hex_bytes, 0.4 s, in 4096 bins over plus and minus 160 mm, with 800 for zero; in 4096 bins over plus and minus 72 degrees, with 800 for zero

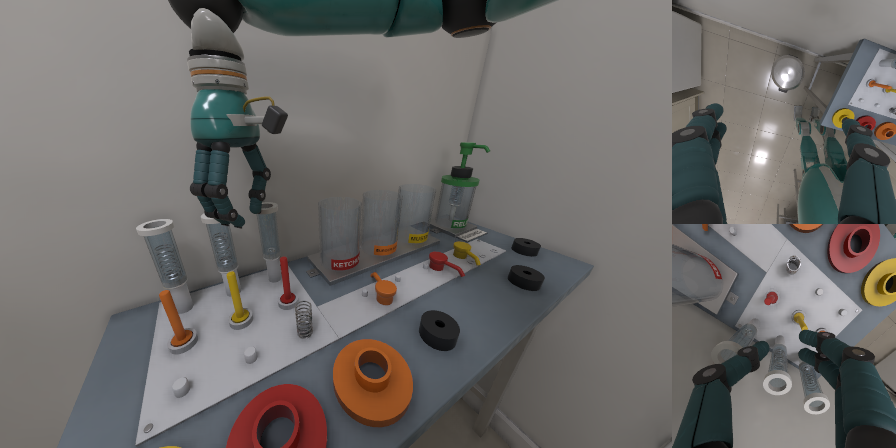R -133 112 303, 0 100 -1, -34 -1 -94, 32, tips 0 -25 146, 12 24 147, -12 24 147. L -474 -76 -24, 0 100 0, 71 0 70, 126, tips 0 75 145, 12 -74 147, -12 -74 147. Base. Head -45 24. Camera 293, 0 41 91, 100 0 0

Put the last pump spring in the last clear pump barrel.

B8C8B3A708097F3801BEC800800800800800800800800800800800800800800800000800800800800800800800800800800800800800800
